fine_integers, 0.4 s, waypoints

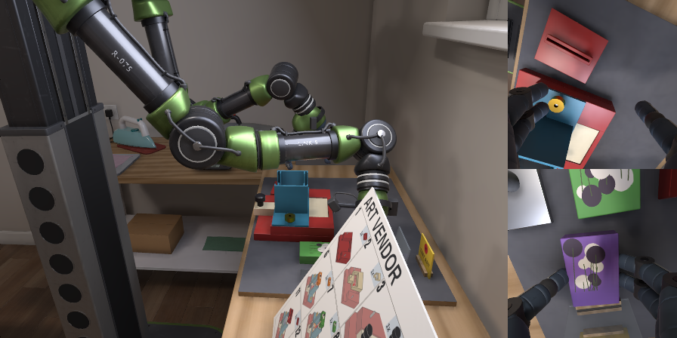R 616 -167 36, 0 0 -100, 6 100 0, 49, tips 0 -32 145, 12 33 146, -12 33 146. L 499 141 125, -1 0 -100, 96 29 0, 94, tips 0 56 145, 12 -55 147, -12 -55 147. Base. Camera 479 -817 506, -13 91 -39, 99 12 -5
61638,-16721,3559,1009,31376,-1,4858,0,-3230,14452,1151,3339,14645,-1151,3336,14639,49918,14144,12477,-18735,-25164,42,9424,0,5607,14534,1152,-5514,14684,-1151,-5540,14696,0,0,0

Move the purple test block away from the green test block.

61627,-16633,4028,860,31426,3,3370,0,-1893,14212,1152,2162,14449,-1152,2160,14443,49859,14239,12470,-18736,-25164,45,9469,0,5635,14530,1152,-5508,14672,-1151,-5580,14691,-6,-74,-2
